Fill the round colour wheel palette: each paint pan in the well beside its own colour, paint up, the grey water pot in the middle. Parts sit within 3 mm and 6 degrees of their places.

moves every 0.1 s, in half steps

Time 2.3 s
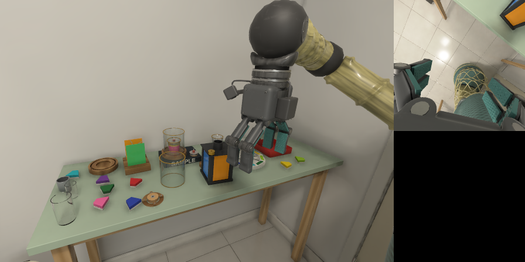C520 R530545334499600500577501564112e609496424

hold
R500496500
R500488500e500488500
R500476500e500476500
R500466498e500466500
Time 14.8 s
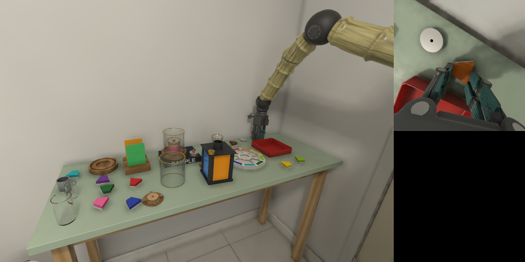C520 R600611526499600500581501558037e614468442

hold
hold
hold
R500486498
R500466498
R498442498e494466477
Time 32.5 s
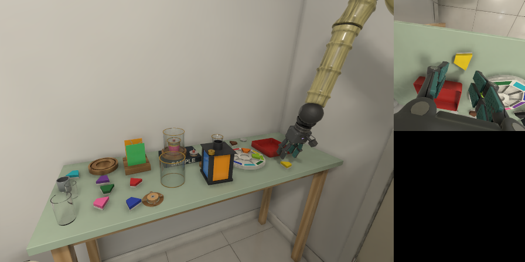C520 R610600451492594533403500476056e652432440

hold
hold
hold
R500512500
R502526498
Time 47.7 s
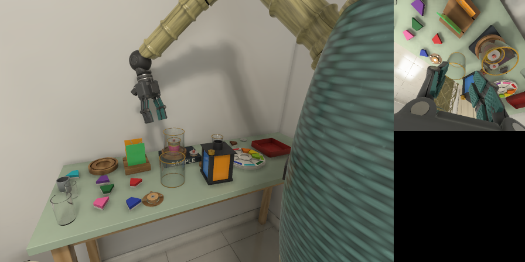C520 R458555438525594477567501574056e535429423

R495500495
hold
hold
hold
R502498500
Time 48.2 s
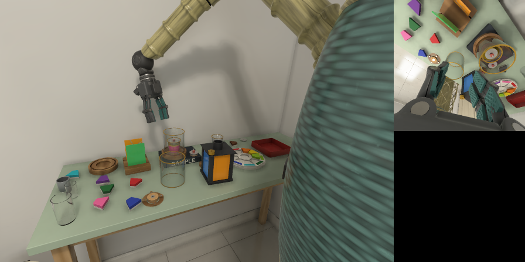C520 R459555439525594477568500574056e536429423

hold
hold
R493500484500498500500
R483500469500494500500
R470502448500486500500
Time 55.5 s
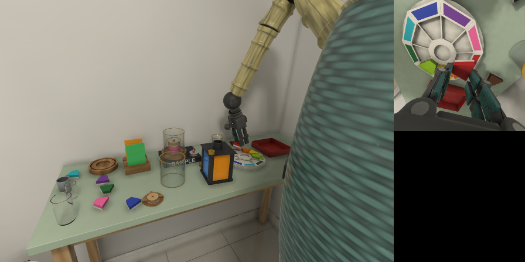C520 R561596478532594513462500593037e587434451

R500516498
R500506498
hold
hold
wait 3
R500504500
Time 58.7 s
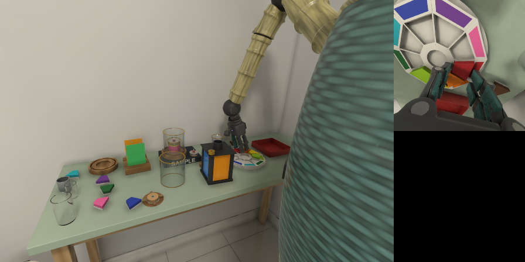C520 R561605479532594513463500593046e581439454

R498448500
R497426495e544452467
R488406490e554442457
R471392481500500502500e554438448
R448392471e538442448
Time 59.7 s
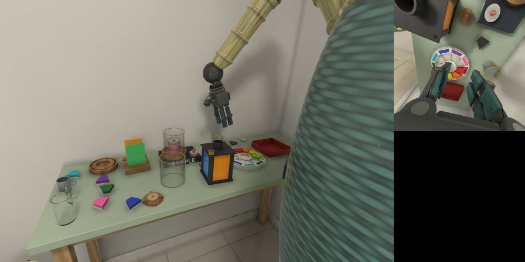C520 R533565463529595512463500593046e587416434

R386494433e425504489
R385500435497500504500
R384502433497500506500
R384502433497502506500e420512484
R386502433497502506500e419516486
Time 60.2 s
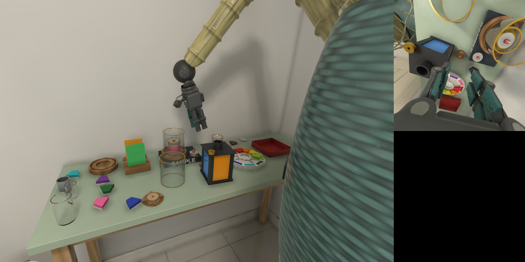C520 R502564445526596511463500593046e564418428

R386502433497500506500e420518482
R384504433497500506500e421520478
R384504433499500506500e421524476
R384502433499500506500
R386502433497500506500
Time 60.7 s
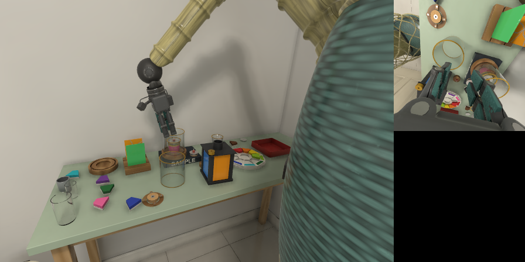C520 R468564425522597509464500593046e542423421

R386504433497502506500
R386508433
R386518433499500504500e418544469
R386530433497500506500
R395546439497500506500
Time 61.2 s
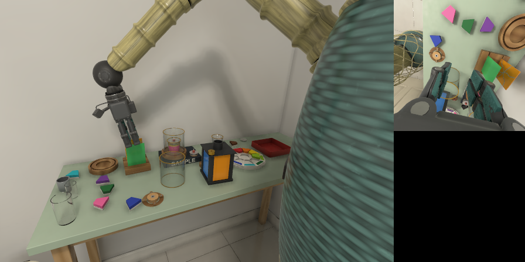C520 R437569407519598507464500593046e520433412

R404566445
R419584451499500504500
R439596463499500506500
R461596477e446570493
R480586488e461562501
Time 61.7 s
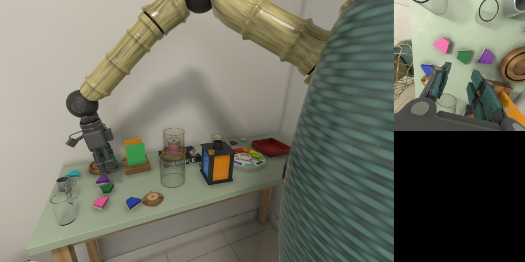C520 R420591397517598506464500593046e500453405

R491570494
R496550497
R500528498
R500512498
hold
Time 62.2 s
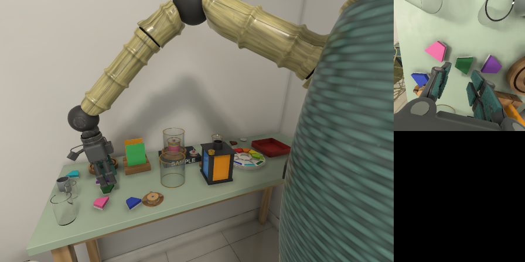C520 R419601397517598506464500593046e495460405

hold
hold
R502512502
R501524504
R501532504
R500534502
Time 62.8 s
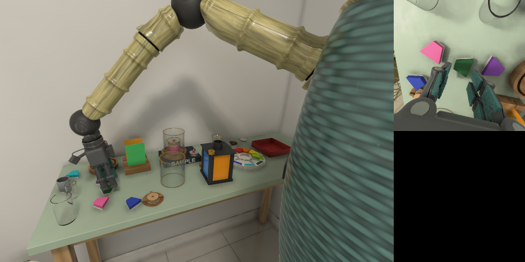C520 R419604397517598506464500593046e494463405

R500528500
R500518500
hold
hold
R500500500500500500485
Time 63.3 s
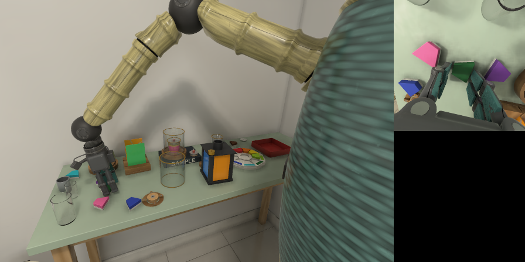C520 R419610397517598506464500593046e492466405

hold
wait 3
R500500498500500500493
hold
R500500500500500500504
hold
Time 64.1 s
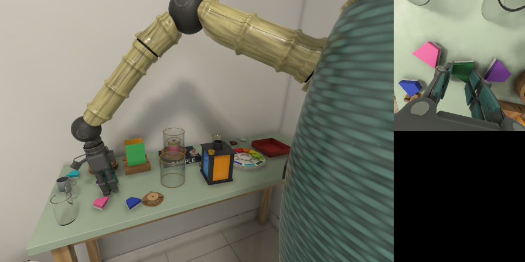C520 R419610397517598506464500593037e492467405

hold
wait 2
R500484500
R502464500
R502438500
R504418501500502500500e530448505
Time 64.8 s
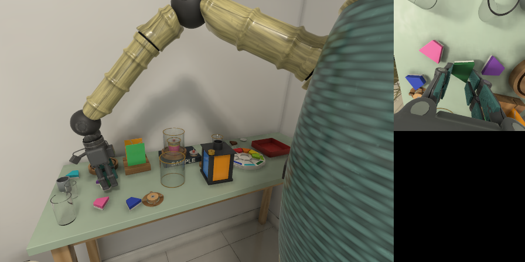C520 R420602398516598506464500593037e495461405

R513398508500514500500e543432508
R524386516500528498500e554424507
R542388526498536498500
R559398535498542500500
R577418546500546500500
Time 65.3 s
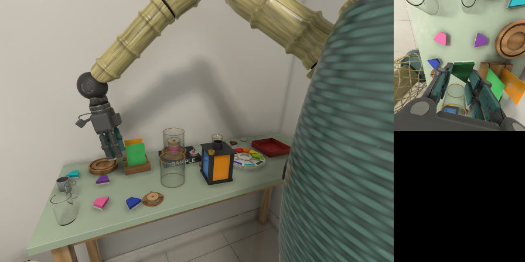C520 R429574403517599502490500600037e511440407

R592436555500548498500
R601454558498550498500
R607470559498554498500e582448529
R612486558500556498500e579454526
R614494556500558498500e578460520
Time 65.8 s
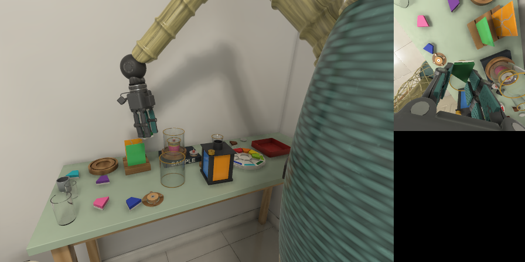C520 R453562417516599494533500594037e534423414

R615498553500558498500e576462515
R615498551500560498500
R617498549500562498500
R618500545500562498500
R618500543500560498500
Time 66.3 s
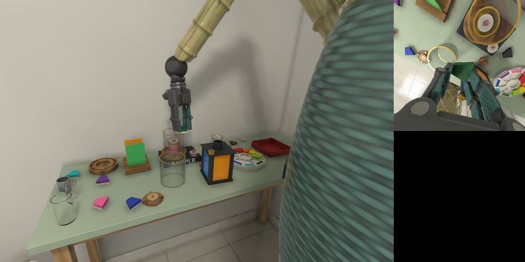C520 R488562433509598485583501556037e555413417

R619498541500560498500
R619498537500562498500e576472495
R620498535502560498500e574474493
R620500533502558498500
R621502529500558498500
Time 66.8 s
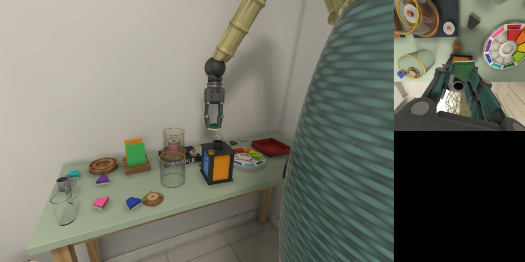C520 R521562443499598482600501502037e577405416

R621506527500556498500
R621514527500554498500
R620528523500552498500
R614544520503548496500
R603564516503546496500
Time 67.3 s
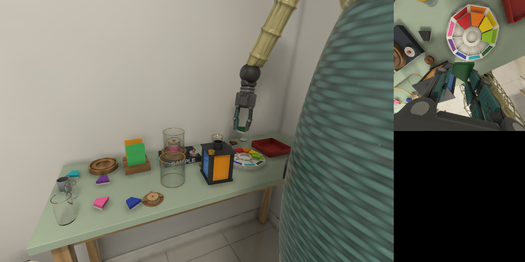C520 R554569450491598484588501452037e594404418

R587582513500542498500
R567594512500536498500
R547596508500530498500
R526586503502522498500
R512570500502512498500
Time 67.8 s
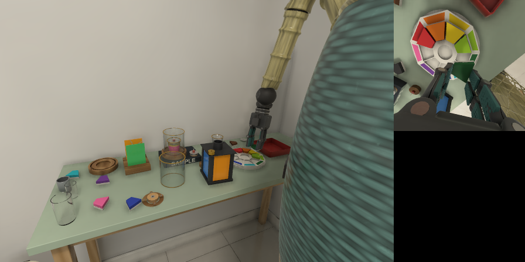C520 R570593452487598488568500427037e599419438

R504550499
R500534498
R500518498
hold
hold
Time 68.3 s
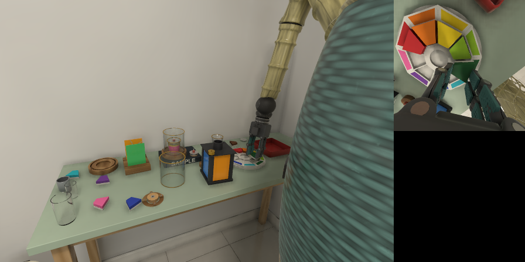C520 R571602452487598488567500426037e597427446

hold
hold
hold
R498500500
R496504499
R496508499
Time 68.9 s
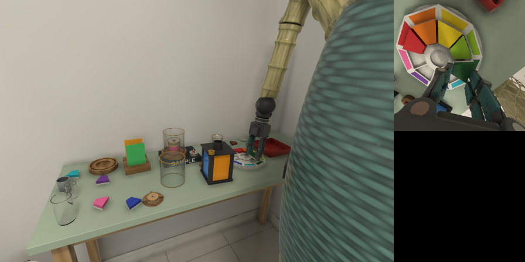C520 R571602452487598488567500426037e597427446

R498508500
R498508500
R500510498
R500510498
R500510500
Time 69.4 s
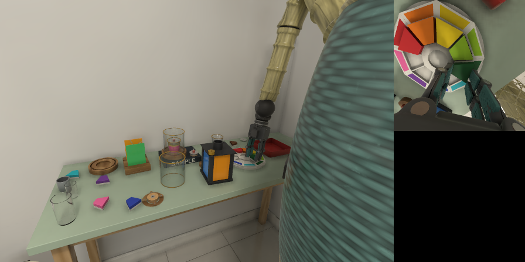C520 R570605452487598488567500426037e597430448

R500510500
R500510498
R498510498
hold
hold
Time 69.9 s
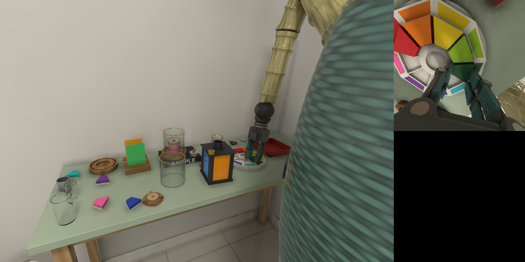C520 R570607452487598488567500426037e596432450

R500500498
hold
R500500500500500500510
R500500500500500500508
hold
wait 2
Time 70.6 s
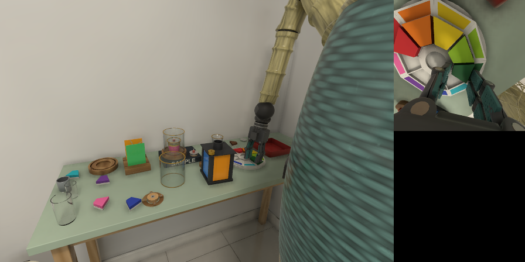C520 R570608452487598488567500426045e596432451

R500486498
R500470498
R498446498
R496422497500500500511e507434436
R487402494e507420414
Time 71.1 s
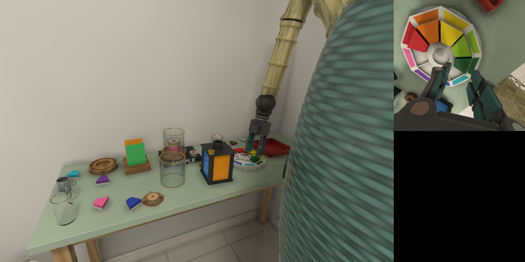C520 R570596452486598489567501426049e598422441

R478388486500498498500e500412396
R461386477500496498500e489416388
R445394468498496500500e479426389
R428412457498496500500e469442399
R412428448500496500500
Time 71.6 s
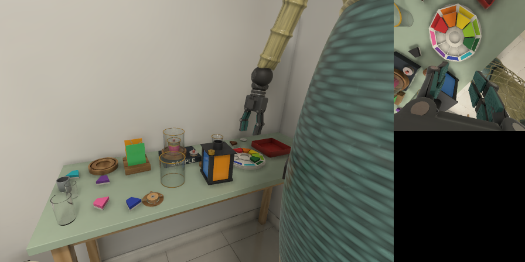C520 R560570446487599488569500427056e594401412

R401448442500496500500
R393466437498494502500
R389482436498494502500
R389494436498494502500
R390500434498494502500
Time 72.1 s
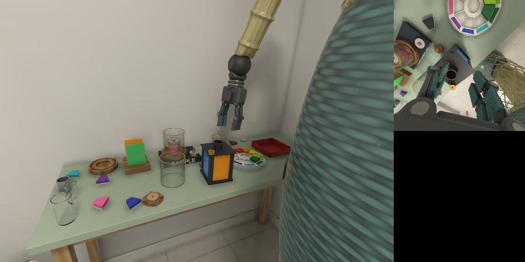C520 R530559428489599488572500431056e576396395

R388500434500494502500e437506477
R388500434500494502500e437508475
R390502434497494504500e436510473
R388502434497496504500e434512470
R388502434498496502500e435514466
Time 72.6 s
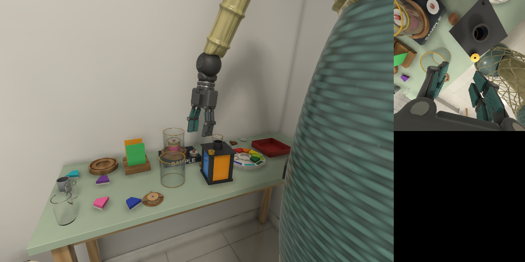C520 R500559410489599487576500435056e556398384

R388500434500494502500e435518464
R388502432500494502500e436520462
R388508434497494504500e431524464
R388518434497494504500e427532467
R391532436e421540474
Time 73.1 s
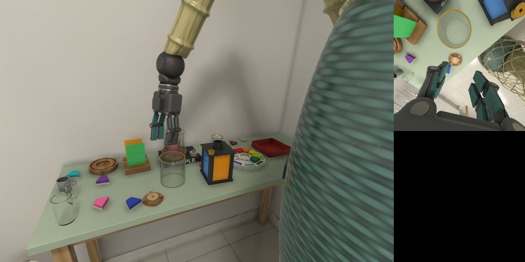C520 R470560392490599487579500439056e536404371

R397548437500496502500e416550481
R408570445500494502500
R421588454e415570522
R441600463498496502500e422574539
R462604475e428574538
